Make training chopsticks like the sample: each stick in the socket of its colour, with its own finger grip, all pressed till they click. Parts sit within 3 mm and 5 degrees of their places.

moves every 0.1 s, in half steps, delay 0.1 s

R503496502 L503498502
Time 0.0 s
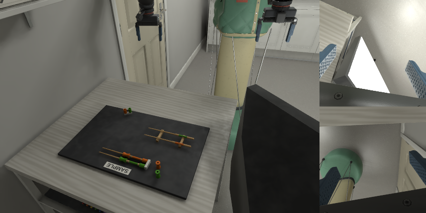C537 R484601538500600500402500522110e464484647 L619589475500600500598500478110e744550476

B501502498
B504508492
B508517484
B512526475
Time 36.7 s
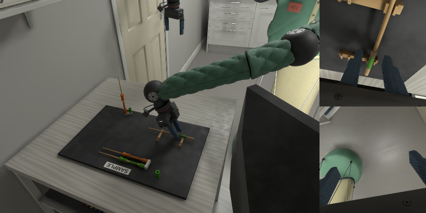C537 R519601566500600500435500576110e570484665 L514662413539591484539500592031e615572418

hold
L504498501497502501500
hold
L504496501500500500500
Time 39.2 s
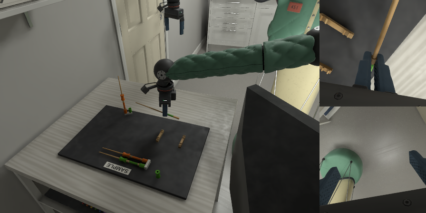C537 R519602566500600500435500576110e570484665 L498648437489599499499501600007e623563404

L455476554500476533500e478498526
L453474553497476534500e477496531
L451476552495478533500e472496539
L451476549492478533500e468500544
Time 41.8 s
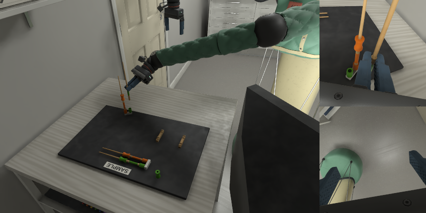C537 R519601566500600500435500576110e569483664 L455636468427542446440500580007e601565444

L505504463
L505506463
L507508468
L506508477
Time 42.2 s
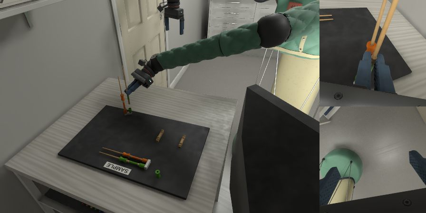C537 R519601566500600500435500576110e569483665 L455637460427542446440500580007e603565440

L504508486
L504506493
L505506496
L504504498
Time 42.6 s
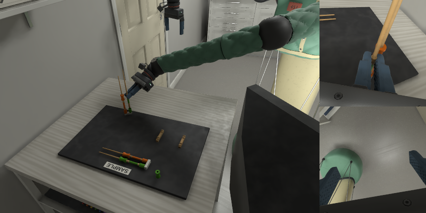C537 R519601566500600500435500576110e569483665 L455640458427542446440500580007e603566440

L503506499
L504504501
L504504501
hold
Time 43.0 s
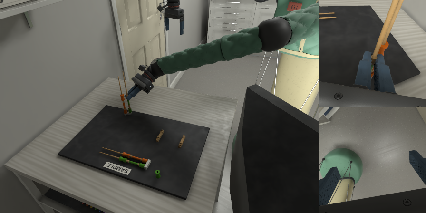C537 R519601566500600500435500576110e569483665 L455641458427542446440500580007e603568440

hold
hold
L504502501
L504508501
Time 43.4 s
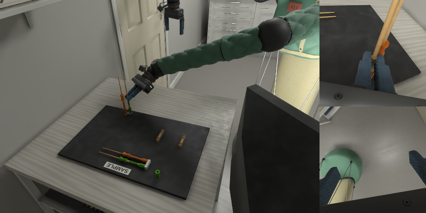C537 R519601566500600500435500576110e569483665 L455642458427542446440500580007e603568440

L503514499
L503514499
L504514501
L504512501
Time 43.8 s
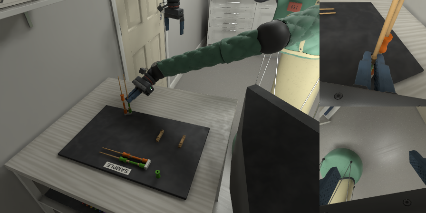C537 R519601566500600500435500576110e569483665 L455646458427542446440500580007e603571441

L504510501
L503514499
L503516499
L503518499
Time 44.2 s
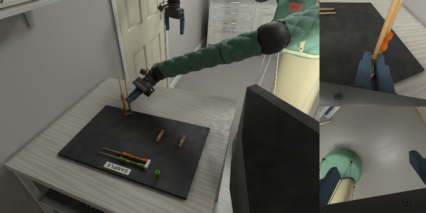C537 R519601566500600500435500576110e569484664 L455646458427541446440500580007e603572442

hold
hold
L503512499
L503508499
L503504499
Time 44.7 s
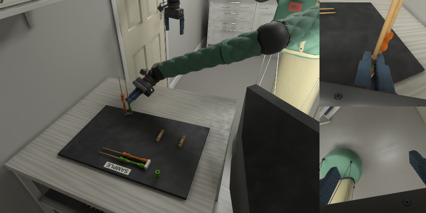C537 R519602566500600500435500576110e569484664 L455646458427541446440500580007e603572442

L503502499
hold
hold
L504494501500500500500
hold
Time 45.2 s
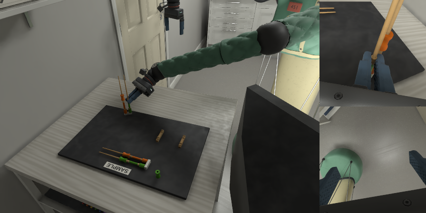C537 R519601566500600500435500576110e569484664 L455646458427542446440500580007e603571442

hold
hold
hold
hold
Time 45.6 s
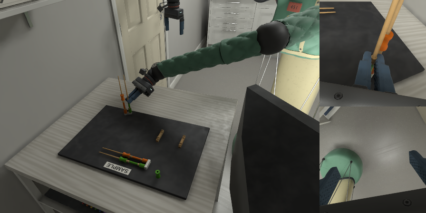C537 R519601566500600500435500576110e569483665 L455646458427542446440500580007e603571441

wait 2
L504496501500500500524
L503500499
L503502499
L503502499
hold
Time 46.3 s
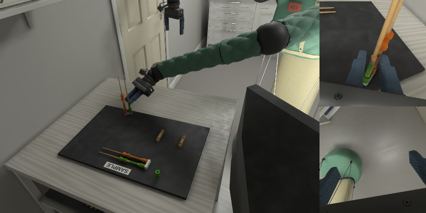C537 R519601566500600500435500576110e569483665 L455646458427542446440500580031e603572442

hold
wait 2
L506496502
L513496506
L522496507
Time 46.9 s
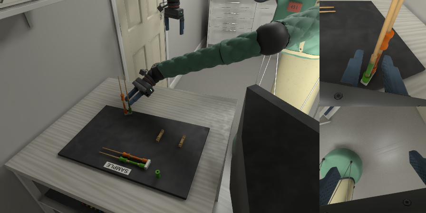C537 R519601566500600500435500576110e569483665 L455647458427542446440500580031e603571441

L533498508501500498500
L545498501
L554500480503500495500
L558502457504500493500
